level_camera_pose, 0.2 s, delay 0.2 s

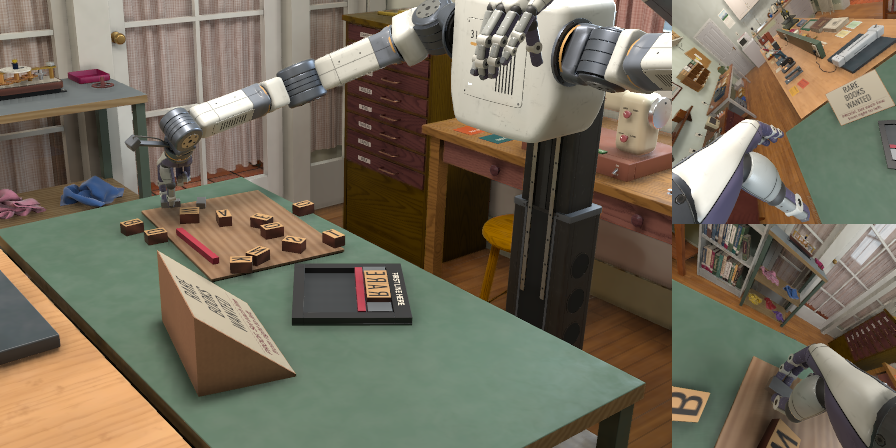R -378 702 1891, -1 100 0, -35 -1 93, 17, tips 16 31 124, 23 63 125, 6 62 125, -10 40 63, -21 39 57. L 245 244 1220, 0 100 0, 80 0 60, 96, tips 15 12 123, 21 -106 124, 4 -106 125, -13 -107 122, -28 -104 102. Base. Camera 744, 0 37 93, 100 -1 0
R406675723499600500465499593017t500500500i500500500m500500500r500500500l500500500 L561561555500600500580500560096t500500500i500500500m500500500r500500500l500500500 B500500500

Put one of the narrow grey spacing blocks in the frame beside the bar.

R406673723499600500465500594002t501509498i500497499m500495498r500500495l500501496
